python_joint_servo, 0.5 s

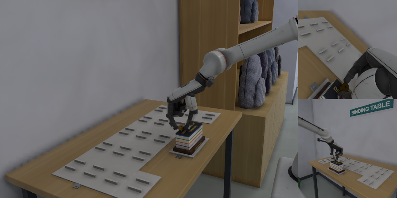R joints -2 -12 127 3 34 -25, 540 64 101, 0 1 -100, 98 19 1, 12, tips 22 43 177, 23 90 178, 9 63 100, -14 58 89, -30 57 80. Torso joints 376. Base. Camera 137 1026 542, 47 -83 -30, -88 -48 -5
arm.servo_j([-0.044, -0.216, 2.214, 0.046, 0.587, -0.436])
arm.gripper.move(0.012)
arm.move_thumb(0.022, 0.043, 0.177)
arm.move_index(0.023, 0.090, 0.178)
arm.move_middle(0.009, 0.063, 0.100)
arm.move_ring(-0.014, 0.058, 0.089)
arm.move_little(-0.030, 0.057, 0.080)
torso.move(0.376)
base.move(0.000, 0.000, 0.000)

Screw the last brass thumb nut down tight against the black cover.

arm.gripper.move(0.000)
arm.move_thumb(0.008, 0.057, 0.176)
arm.move_index(0.037, 0.076, 0.177)
arm.move_middle(0.009, 0.063, 0.099)
arm.move_ring(-0.014, 0.058, 0.088)
arm.move_little(-0.030, 0.058, 0.079)
